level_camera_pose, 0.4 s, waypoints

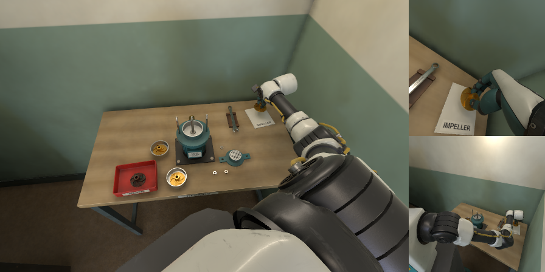R 277 651 669, 0 100 0, -6 0 100, 10, tips 15 31 124, 24 56 125, 6 57 126, -10 42 56, -22 42 51. Base. Head -36 54. Camera 732, 0 81 59, 100 0 0
R569663417500600500494500600010t500500500i500500500m500500500r500500500l500500500 B500500500 E500500

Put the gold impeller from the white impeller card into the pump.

R562639418500600500479500598000t501519494i498492497m500490495l501499501
